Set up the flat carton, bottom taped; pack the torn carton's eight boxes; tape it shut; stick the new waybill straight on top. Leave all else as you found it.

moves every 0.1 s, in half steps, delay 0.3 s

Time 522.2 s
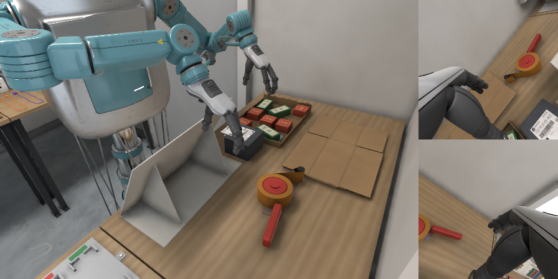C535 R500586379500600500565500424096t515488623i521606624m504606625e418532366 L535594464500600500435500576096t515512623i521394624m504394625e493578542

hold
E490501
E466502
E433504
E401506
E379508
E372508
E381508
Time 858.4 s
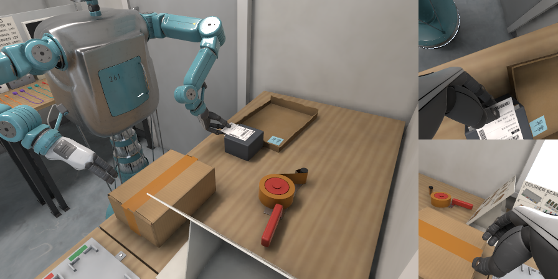C535 R426609377533590527578490438035t515522624i521572625m504571626e320554392 L508641475592538489534410473000t516462624i521450625m504451624e499560520

R496478449483496534500 L460408514502508504500
R511470447481496540500e581580471 L459392497505520506500e499424512
R533458447482496537500e617568466 L459392468509536509500
R557448452486496531500 L458400442511550515500
R575444463490496522500 L460412422510558517500
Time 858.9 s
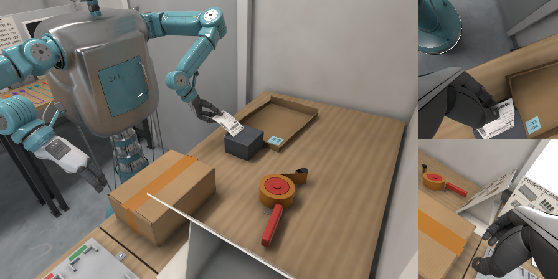C535 R422606366512598518580501440035t515522624i521572625m504571626e326563390 L499627480591539486535410472000t515462624i521451625m504451624e501551524

R584446477492498512500 L461424410506562517500
R581460500498500496500 L463444400500566515500
R572480522506502480500 L463464391496568515500
R538514544512504468500 L459484387490566511500e489510472
R500542557516504464500e467526504 L454500387484562508500m501504498e489520466
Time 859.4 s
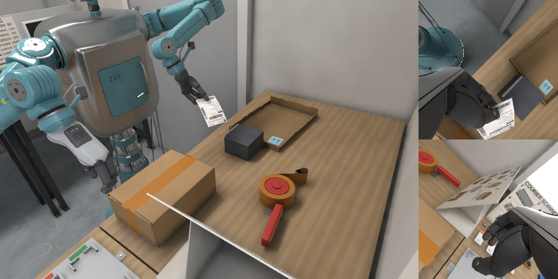C535 R433594355489599508580513442035t515522624i521572625m504571626e358573383 L489605466575551457530417453000t515462624i521451625m504451624e498535524

R469558561517504466500e386534520 L445512391480560505500e488532464
R452560559515504466500 L439522396479558503500
R446560556514504474500 L428528406477554497500
R452554549510502480500 L420530413474550492500
R459548541509500485500 L419534425473544490500
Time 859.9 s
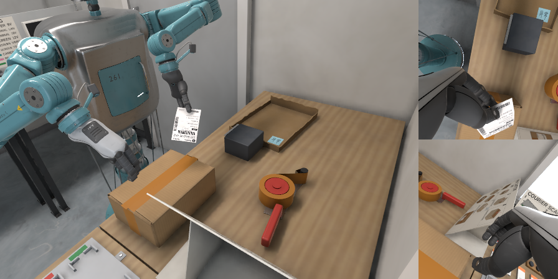C535 R443598366513597518580500440035t515522624i521572625m504571626e351579386 L474599433528551419506414449000t515462624i521451625m505451624e495538516

R465540534507500490500 L428536439479538492500
R472530526506502493500 L449540462484526494500e478530471
R481522520504500494500 L473540479490514498500e489528485
R490512511503500497500 L488528492496506500500e495520494
hold
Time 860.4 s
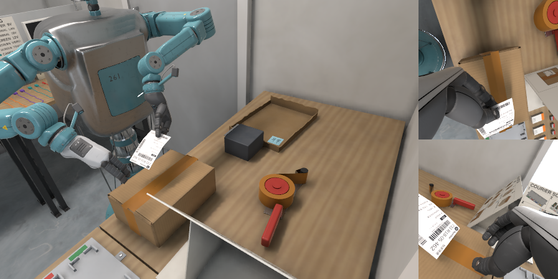C535 R432611379530592526578491438035t515522624i521572625m504571626e326572392 L453606410492533406483406469000t515462624i521451625m505451624e488550504

hold
hold
Li500506497m500504497
hold
hold
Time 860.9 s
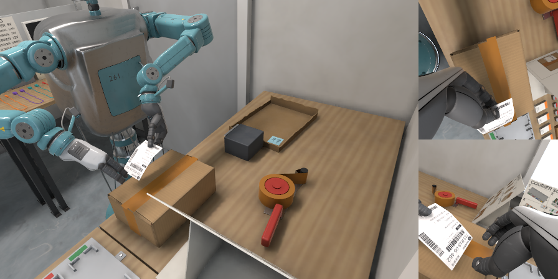C535 R430614382533590527578490438035t515522624i521572625m504571626e322566392 L449611407486528405480405475000t515462624i521451625m505451624e486553502

R499500498
hold
hold
hold
R507508510 L503520501508500494500e491514489
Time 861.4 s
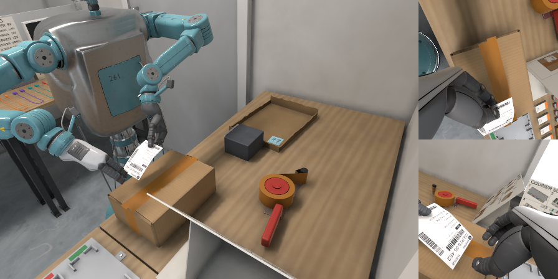C535 R430614382533590527578490438035t515522624i521572625m504571626e322566392 L449611408486529405480405474000t516461624i522450625m505451624e486553502

R516516521 L503540503518498487500e483528482
R526526532 L504552505527498481500e477540478
R533530538 L507554506529498478500e468544473
R536538545 L508542507527500481500e473540479
R536544545 L507528510518500487500e482532489
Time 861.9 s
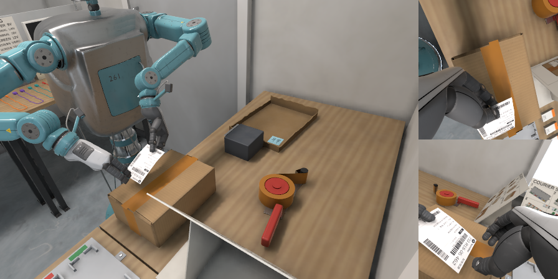C535 R432616384533590527578490438035t515522624i521572625m504571626e324571392 L450617408489537408475409466000t516461624i522450625m505451624e485556500

R527548534 L503514507509498491500e491518495
R516548519 L503504501503498497500
R507542510 L500500500
R503530505
R501516502 Lt502489497i499506498m500505497
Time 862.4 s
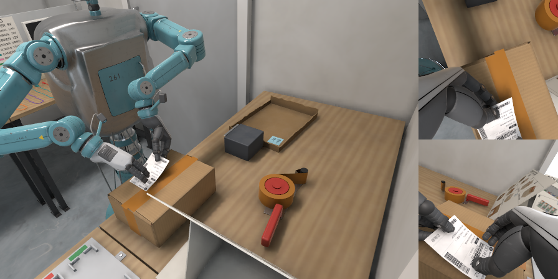C535 R440627394533590527578491438035t515522624i521572625m504571626e331589396 L452626410495554416464420451000t516461624i522450625m505451624e479565496

R498516501t499500500
Rm499501500
hold
Rt498500500 Lt501492497i499505498m500504498
Lt500497499i500502499m500501499
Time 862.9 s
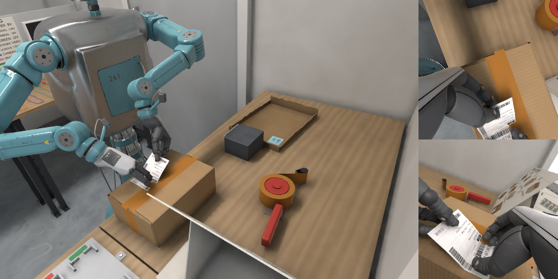C535 R441630395534590527578490438034t516522624i521572625m505571625e332592397 L452626410495554416464420451000t516461624i522450625m504451624e479565496

Rt499504500i500497500m500499500 Lt500501500i500499500m500499500
Rt500509499i500494499m500497500 Lt500501500i500498500m500499500
Rt500512498i500493499m500496500 Lt500502500i500498500m500498500
Lt500503500i500497500m500498500
Rt499502500i500499500m500498501 Lt500506500i500492500m500493500
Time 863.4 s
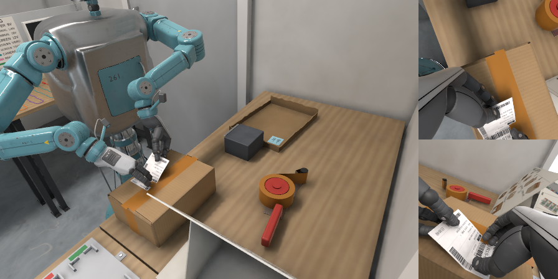C535 R441630395533590527578490438034t516522624i521571625m504572625e332592397 L452626410495553416464420451000t516462624i522450625m504450624e479565496

Rt499490502i500507501m499502501 Lt500511500i501483500m500487501
Rt499489502m499503502 Lt500508500i500482499m500486500
Rt499490502 Li499485499m500489500
Rt499490501m499503502 Lm500493500
Rt498490501 L503500503t499500500i499499500
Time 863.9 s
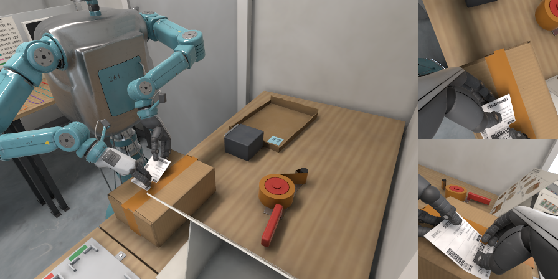C535 R441631395534590526578489438022t516531623i521566625m505570624e332593397 L452626410495553416464420452012t516469624i522441625m504441625e479565496

Rt498490501m499503502 Li500505501
Rt497491501m499504502 Li500506501
Rt497491501 Li500505501
Rt497491501 Lm500498501
Rt497491501m499504502
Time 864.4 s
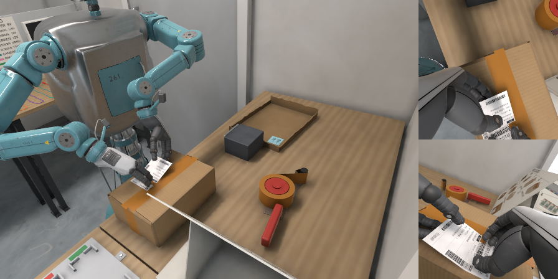C535 R441631395534590527578489438031t517525624i521572625m504570625e332593397 L451626410495553415464420452027t515473624i521430625m504432625e479565496

Rt496491501m499505502
Rt496491501 L503502501m500499501
Rt496490501m499505502 L505502502e505512506
Rm499505502 L507502506e507518510
Rm499506503 L508500507e508518512
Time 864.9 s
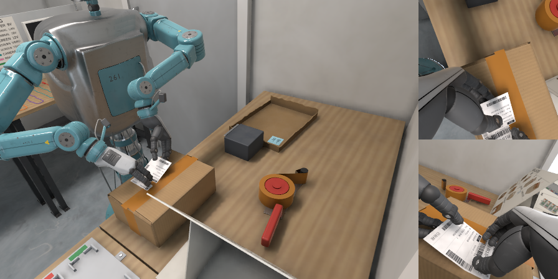C535 R441630395534590527578489438033t516523624i521572625m504570625e332593397 L452626410495553416464420451025t515473624i521433626m504432625e479565496

Rt495490501 L508502507e508516512
L505502506m500499501e510514513
L509502509e510516513
Rt495492501m500506502 L513500514m500500501e514516516
L518498520e521516526
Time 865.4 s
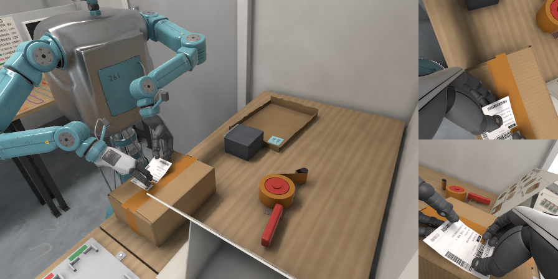C535 R441630395534590527578489438035t516521624i521572625m504571625e332592397 L453626412495553416464420452025t515473624i521433626m504432626e481569498

Rt495493501m500507502 L526494528m500501499e525510530
R498516501501498502500 L537482533
Rm500505501 L548470537
Rt494493500 L554458532
Rm500503501 L553452524
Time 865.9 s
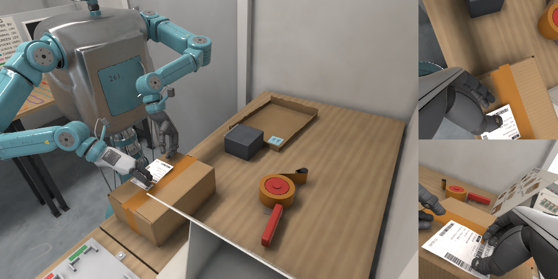C535 R441630395534590527578489438036t516521625i521572625m504573626e332592397 L458624418495553416464420452025t515473624i521433626m504433626e485572504

Rt494494500m500501500 L543456517
L534466513
Rm500499500 L518480505
Rt494494500 L507494501
Rm500498500
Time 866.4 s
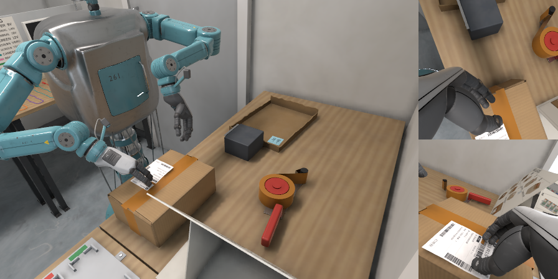C535 R441630395534590527578490438037t516521625i521572625m504575626e332592397 L471614425495553416464420452025t515473624i521433626m504433625e495566514

hold
Rt494495499m500497499
Rm500497499
Rt494496499m500496499
Rt494496500 L500502496
hold
Rt494497501m500497500
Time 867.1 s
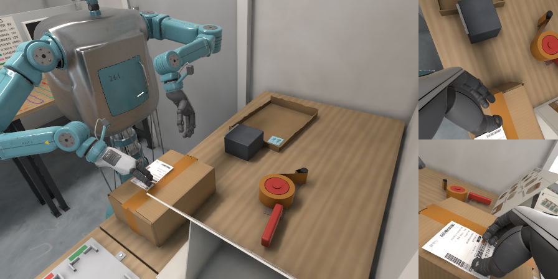C535 R441630395534590528578490438037t515521624i521572625m504573625e332592397 L472612426495553416464420452025t515473624i521433626m504433625e496565516

hold
Rt494497501
Re500516509
Re501534522
Rt493497500m500501500e503550534
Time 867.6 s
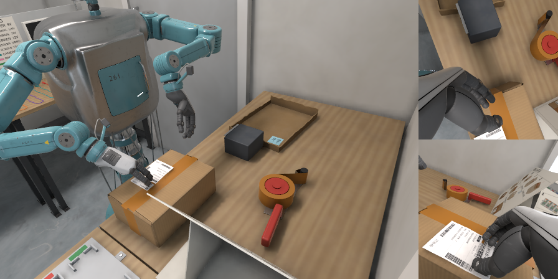C535 R441630395534590528578490438034t515522624i521572625m504570625e332592397 L472612426495553416464420452025t515473624i521433626m504433625e496565516

Rm500502500e506556541
Re509558544
Re507542534
hold
hold
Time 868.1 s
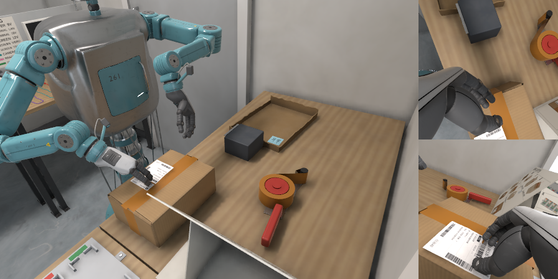C535 R441630395533590528578490438034t515522625i521572625m504571625e333600402 L472612426495553416464420452025t515473624i521433626m504433625e496565516

hold
R505512506
R514508516
R522508525500500500500
R526510532t499498500
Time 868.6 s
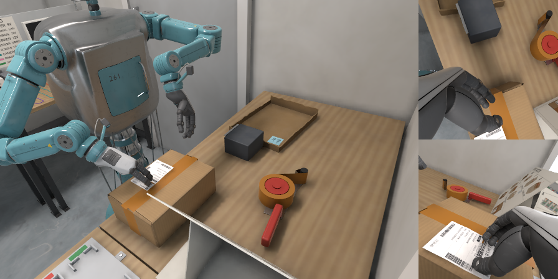C535 R441630395533590528578490438035t515522625i521572625m504571625e335605406 L472612426495553416464420452025t515473624i521433626m504433625e496565516

R529512539t503499500
R534512544t505499501
R535512548t507498501
R534512546t507497501
R528510538t505497501
